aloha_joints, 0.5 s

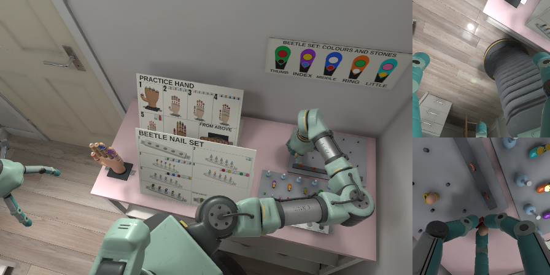R joints 109 132 -108 105 -138 109 53, 73 -653 68, 0 0 -100, 39 92 0, 12, tips 0 -12 147, 12 6 145, -13 9 147. L joints 121 26 -89 96 -105 126 -62, 441 99 398, 0 0 -100, 0 -100 0, 142, tips 0 82 147, 71 -41 147, -71 -41 147. Torso joints 369. Base. Camera -131 -108 1149, 41 -28 -87, -68 -73 -8
[2.109, 0.457, -1.562, 1.672, -1.830, 2.191, -1.075, 1.00, 0.000, 0.082, 0.147, 0.071, -0.041, 0.147, -0.071, -0.041, 0.147, 1.897, 2.303, -1.878, 1.829, -2.404, 1.904, 0.924, 0.08, 0.000, -0.012, 0.147, 0.012, 0.006, 0.145, -0.013, 0.009, 0.147, 0.369, 0.000, 0.000, 0.000]

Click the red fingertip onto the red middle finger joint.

[2.109, 0.457, -1.562, 1.673, -1.830, 2.191, -1.075, 1.00, 0.000, 0.082, 0.147, 0.071, -0.041, 0.147, -0.071, -0.041, 0.147, 1.712, 2.052, -1.607, 1.993, -2.292, 2.066, 0.614, 0.00, 0.000, -0.004, 0.142, 0.002, 0.002, 0.140, -0.001, 0.001, 0.140, 0.370, 0.000, 0.000, 0.000]
